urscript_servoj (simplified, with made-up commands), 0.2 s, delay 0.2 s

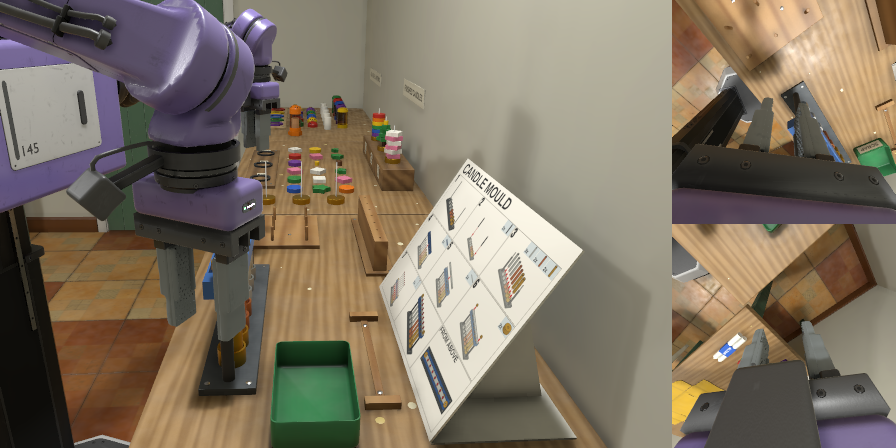R joints 134 28 21 69 118 87 80, 601 -348 255, 0 0 -100, 99 -13 0, 42. L joints 151 81 45 135 -34 -118 -22, 350 290 257, 0 0 -100, 92 -39 0, 28. Torso joints 763. Base. Camera 826 -711 498, -27 90 -35, 95 30 2
right: servoj([2.3429, 0.4971, 0.3694, 1.2121, 2.0622, 1.5098, 1.3931])
right: rq_move(140)
left: servoj([2.6332, 1.4200, 0.7876, 2.3562, -0.5916, -2.0563, -0.3871])
left: rq_move(180)
set_torso([0.763])
set_base([0.000, 0.000, 0.0000])

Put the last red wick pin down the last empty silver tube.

halt
